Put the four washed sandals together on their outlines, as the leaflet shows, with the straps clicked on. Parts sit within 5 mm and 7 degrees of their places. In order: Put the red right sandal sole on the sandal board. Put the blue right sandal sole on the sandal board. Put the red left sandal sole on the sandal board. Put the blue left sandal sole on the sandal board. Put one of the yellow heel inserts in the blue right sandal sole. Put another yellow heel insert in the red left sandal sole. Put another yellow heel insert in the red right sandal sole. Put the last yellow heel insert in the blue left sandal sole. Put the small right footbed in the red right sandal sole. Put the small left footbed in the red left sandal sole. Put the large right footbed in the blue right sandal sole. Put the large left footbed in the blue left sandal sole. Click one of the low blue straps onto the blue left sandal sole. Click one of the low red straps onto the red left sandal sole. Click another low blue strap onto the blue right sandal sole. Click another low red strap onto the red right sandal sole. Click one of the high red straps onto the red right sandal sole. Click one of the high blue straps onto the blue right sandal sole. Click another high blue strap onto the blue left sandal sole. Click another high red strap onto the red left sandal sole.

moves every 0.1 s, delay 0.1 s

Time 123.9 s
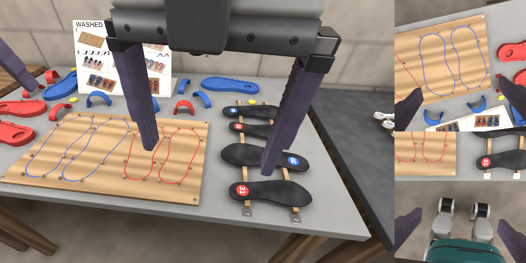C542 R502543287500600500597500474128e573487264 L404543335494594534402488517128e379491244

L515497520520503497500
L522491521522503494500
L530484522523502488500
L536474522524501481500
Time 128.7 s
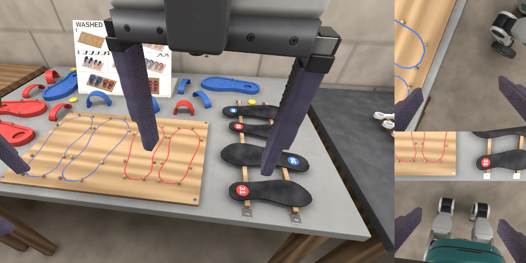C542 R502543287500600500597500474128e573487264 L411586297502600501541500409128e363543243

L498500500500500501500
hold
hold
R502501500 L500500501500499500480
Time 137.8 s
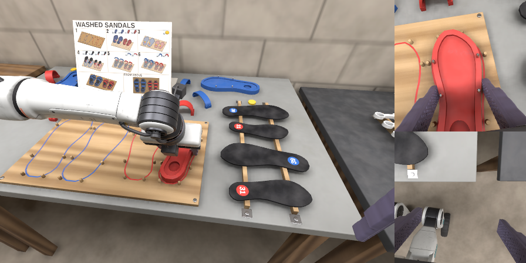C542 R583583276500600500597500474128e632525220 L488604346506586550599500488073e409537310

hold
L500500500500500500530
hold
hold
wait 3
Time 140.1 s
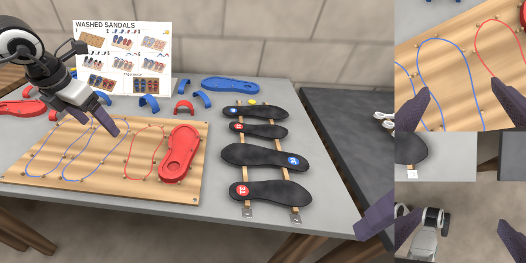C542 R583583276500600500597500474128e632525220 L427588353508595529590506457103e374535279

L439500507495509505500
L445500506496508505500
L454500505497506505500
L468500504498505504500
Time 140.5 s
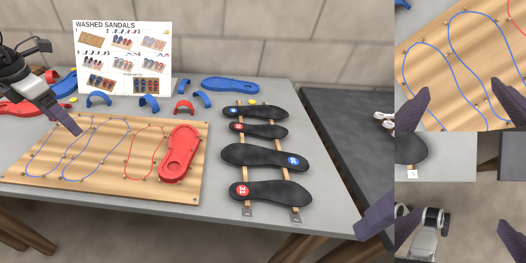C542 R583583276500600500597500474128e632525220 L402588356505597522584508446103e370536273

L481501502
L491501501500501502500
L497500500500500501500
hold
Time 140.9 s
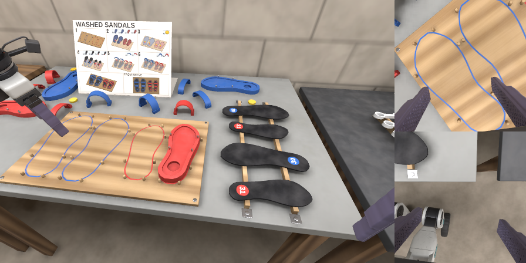C542 R583583276500600500597500474128e632525220 L394588356503598520581509442103e370536272

hold
hold
B502500495
B505500486
L500500501 B508500475
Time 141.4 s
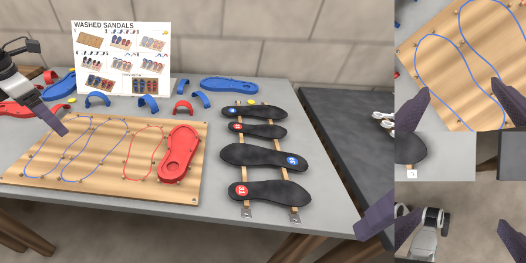C541 R583583276500600500597500474128e632525221 L394588356503598520581509443103e370536272

R501500500 L501500501 B511500464
R501500499 L501500501 B515499455
L502500501 B518499446
B520499439
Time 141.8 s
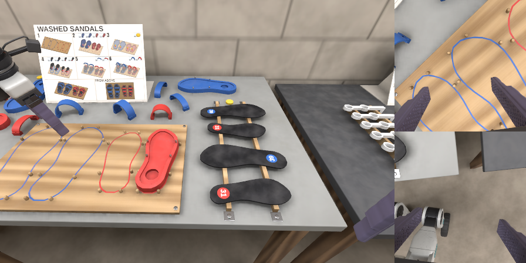C542 R583583275500600500597500474128e632525222 L395588357503598520581509443103e369536269

B522499432
L500500500 B524498427
B525498424
B526498422
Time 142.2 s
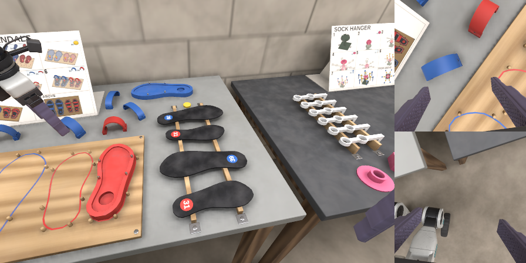C542 R583583275500600500597500474128e632525222 L395588357503598520581509443103e368536268

R500500499 L500500500500501500500 B526498421
B525498422
B524498425
B523499430
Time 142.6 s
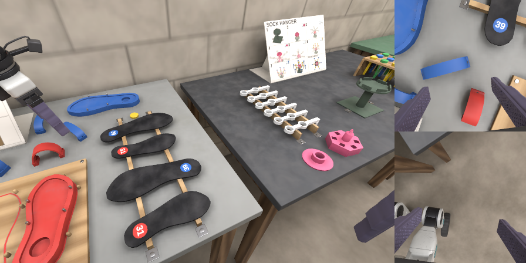C542 R583583275500600500597500474128e632525222 L395588357503598519581509442103e368536268

B522499435
B519499442
B516499450
R500500500 L499499499 B513500459
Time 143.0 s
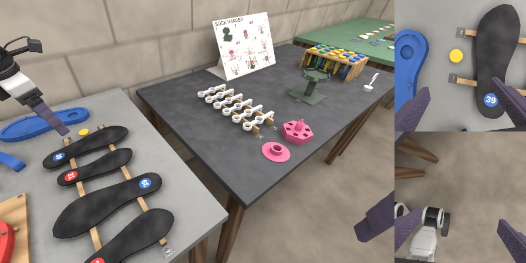C542 R583583275500600500597500474128e632525221 L395588357503598519581509442103e369536270

B511500468
L499500499 B507500479
B503500490
R499499500 L499499499501499500500
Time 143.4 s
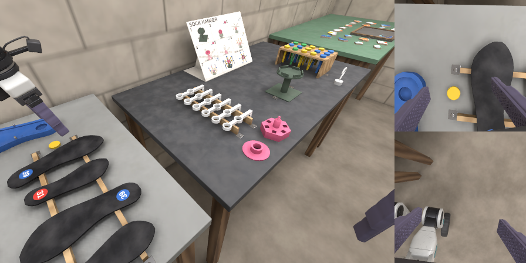C542 R583583275500600500597500474128e632525220 L395588356503598519581509442103e370536272

hold
L499500500500500500500
L500500500
hold
hold
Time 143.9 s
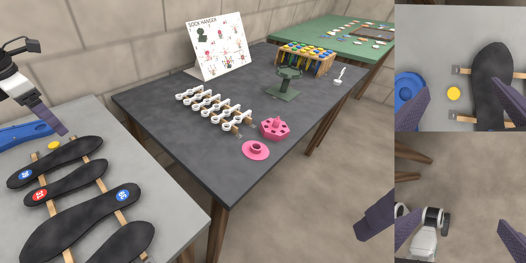C542 R583583276500600500597500474128e632525220 L394588356503598520581509442103e370536272

L487500502499502501510
L472500504498504503500
L455500507497507504500
L444499510497509505500
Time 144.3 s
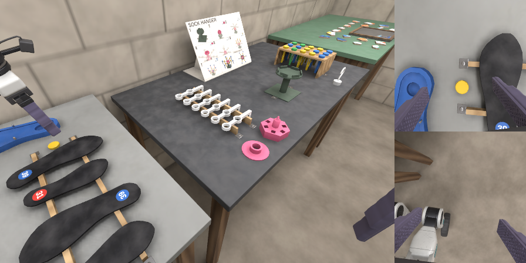C542 R583583276500600500597500474128e632525220 L386588358501598518578510439114e371536273

L438499510496510506500
L438500510496510507500
L444500509497508507500
L454499508499507506500
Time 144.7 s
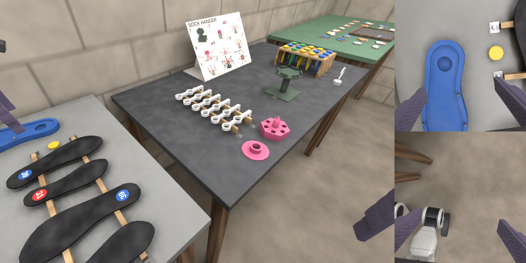C542 R583583276500600500597500474128e632525220 L360588362496599512568511427113e374535280

L468498506500505505500
L480499504500503503500
L491500503
L497500501
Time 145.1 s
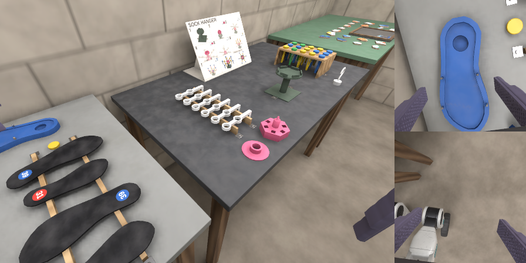C542 R583583276500600500597500474128e632525220 L348588364493599511562513423113e379534287

L499499501500500501500
hold
hold
L498511502
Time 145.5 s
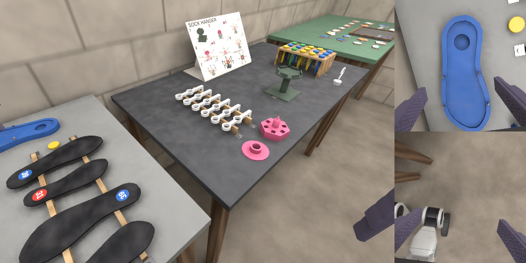C542 R583583276500600500597500474128e632525220 L347587364492599511562514423113e380533288

L497522504500500501500
L497527504
L498527503
L498527502
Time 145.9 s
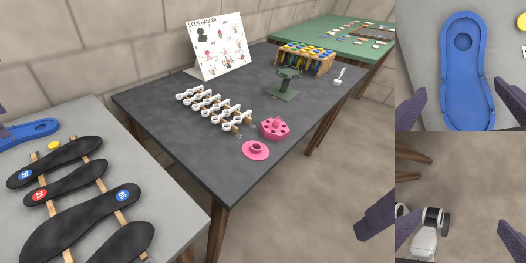C542 R583583276500600500597500474128e632525220 L346597365491599511562514423113e380536288

L499525501
L500520500
L500514500
L500507500
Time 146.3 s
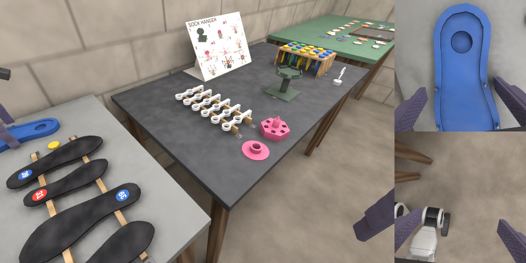C542 R583583276500600500597500474128e632525220 L346607366491599511562514423113e381540289

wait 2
L500501500500500500460
L500501500500500500460
L500500500500500500460
hold
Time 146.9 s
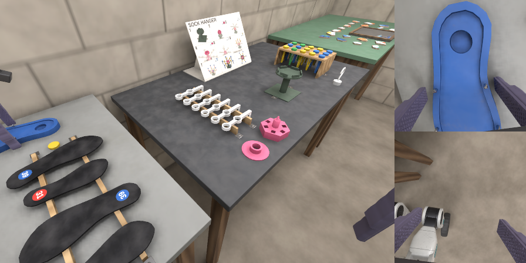C542 R583583276500600500597500474128e632525220 L346608366491599511562514423113e381540289

hold
L500500500500500500460
L500500500500500500490
L500500500500500500490
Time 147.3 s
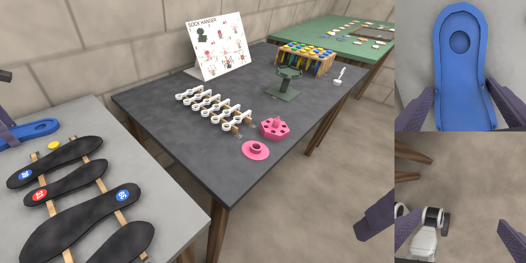C542 R583583276500600500597500474128e632525220 L346608366491599511562514422090e381540289

L500494501500500500490
L500483501500500500490
L506472499500501500490
L514465498500504500490
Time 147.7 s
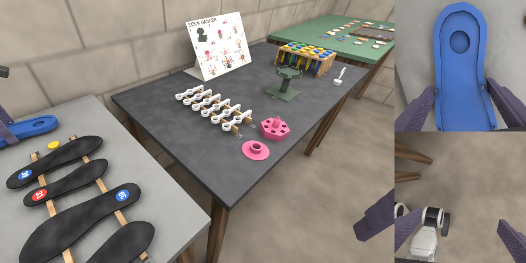C542 R583583276500600500597500474128e632525220 L346603366491599511562514422089e381539289

L526465497500508500500
L541470496500512500490e489491484
L551478494500515500490
L557485493499517499490
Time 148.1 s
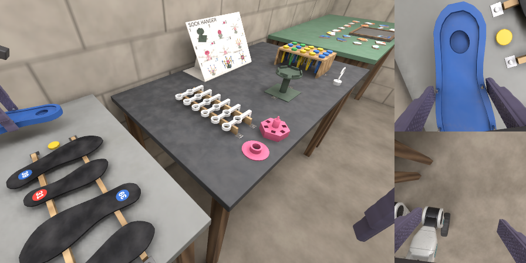C542 R583583276500600500597500474128e632525220 L360589364492599513550515415086e377535283

L559489493499518499500
L560491493499518499500
L560491493500518499500
L561491493500518499500
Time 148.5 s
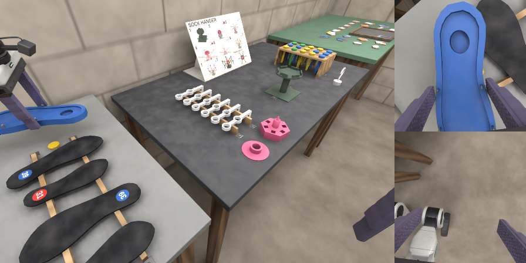C542 R583583276500600500597500474128e632525220 L385584362495599514526515404086e375535280

L561491493499518500500
L561491493499518500500e511494515
L560491493500518499500e512492516
L559490493500518499500
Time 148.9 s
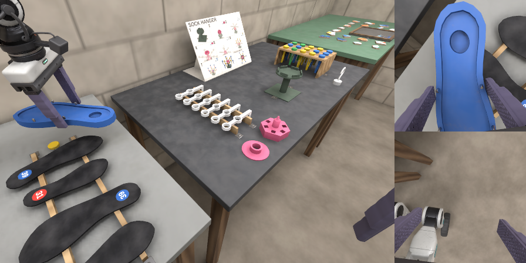C542 R583583276500600500597500474128e632525220 L412580359499599515499515401085e377533284

L554491493499517499500
L546493494499514499500
L535495496500510499500
L522496497500507500500
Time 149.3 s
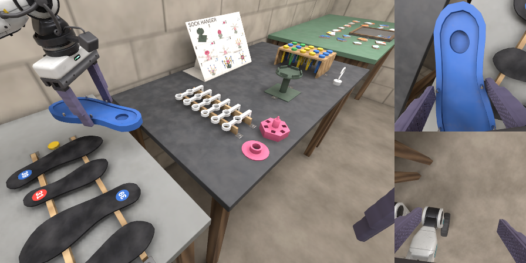C542 R583583276500600500597500474128e632525220 L434577356503599514476514404085e383531291

L512498499500504500500
L505499500
L501499500
hold
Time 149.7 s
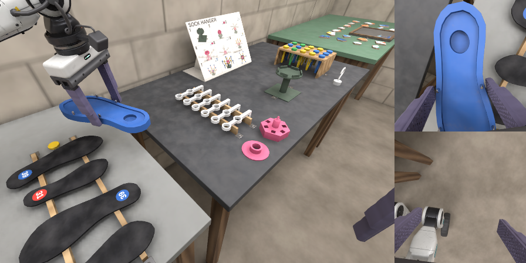C542 R583583276500600500597500474128e632525220 L438576355504599514472514405085e386531294

hold
B498500498
B494500491
B487500482
B480500472
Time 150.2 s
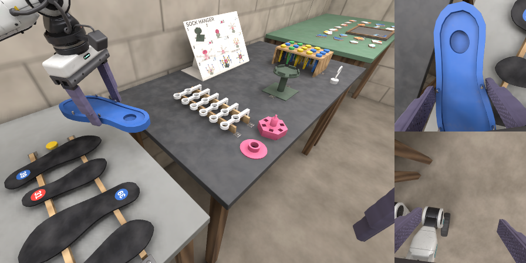C542 R583583276500600500597500474128e632525221 L438576355504599514472514405085e386531294

L501499499 B474501463
B468502454
R500500499 B463502447
L500499499 B458502440
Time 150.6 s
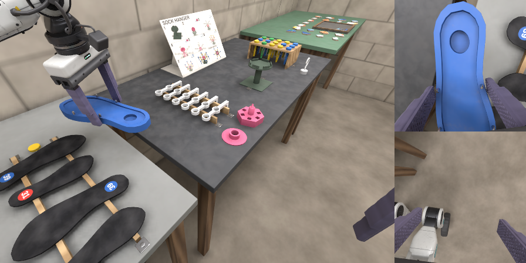C542 R583583275500600500597500474128e633525224 L438576355504599513472514405085e385531294

R501500499 L501499500 B453503434
L501499500 B450503428
R500499499 B448504424
B446504422
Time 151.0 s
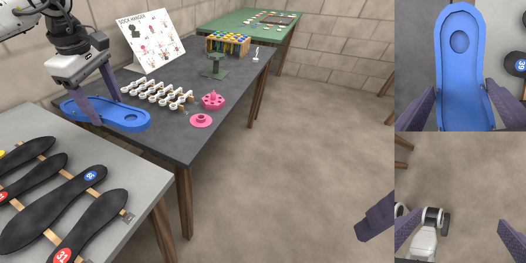C542 R583583275500600500597500474128e633525226 L439576356503599514472514405085e385531294

B444504421
B444504420
L500499500 B445504420
B447504423
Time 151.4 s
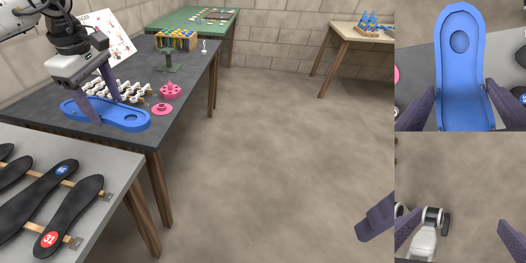C542 R583583275500600500597500474128e633525227 L439576356503599514472514405085e385531294

B449504426
B451503430
B455503435
B460502442
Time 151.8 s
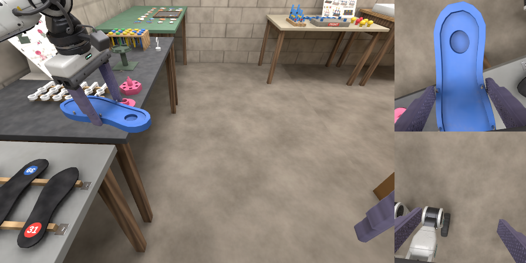C542 R583583275500600500597500474128e633525225 L439576356503599514472514405085e385531294

L499500500 B465502449
B470501457
B476501466
R499500501 L499500500 B483500475
